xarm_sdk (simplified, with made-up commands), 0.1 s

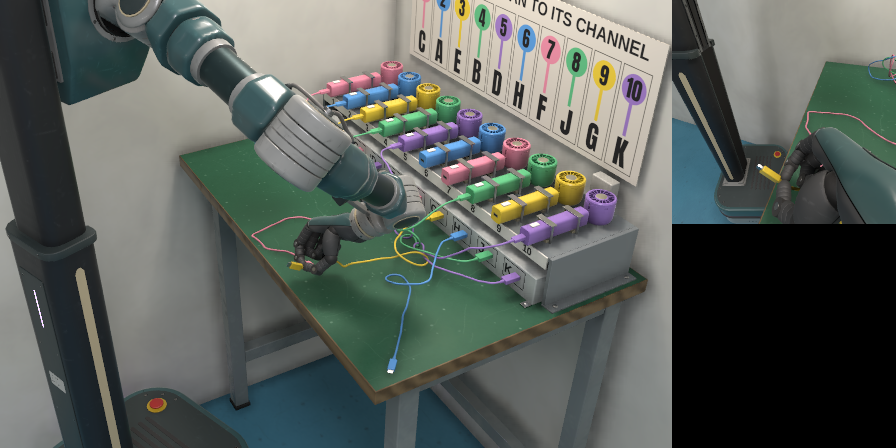R 166 -349 45, -56 16 -81, 30 96 -2, 0, tips 18 40 106, 19 54 108, 7 44 68, -10 42 60, -22 40 54. Base. Camera -665 -1125 892, 64 54 -55, 65 -76 0
arm.set_servo_cartesian([166.1, -348.6, 44.8, -178.5, -35.4, 161.9])
arm.set_gripper_position(0)
arm.move_thumb(17.6, 40.2, 106.5)
arm.move_index(18.9, 54.0, 108.5)
arm.move_middle(6.8, 44.1, 67.7)
arm.move_ring(-10.0, 41.7, 60.0)
arm.move_little(-21.7, 40.0, 54.4)
base.move(0.0, 0.0, 0.0)

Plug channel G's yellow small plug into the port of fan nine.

arm.set_servo_cartesian([158.5, -363.8, 46.4, -178.3, -37.8, 166.7])
arm.move_thumb(17.7, 45.1, 104.2)
arm.move_index(19.9, 48.9, 105.4)
arm.move_middle(6.8, 44.1, 67.8)
arm.move_ring(-10.1, 41.6, 59.5)
arm.move_little(-21.4, 40.0, 54.5)
base.move(0.1, -0.1, 0.0)
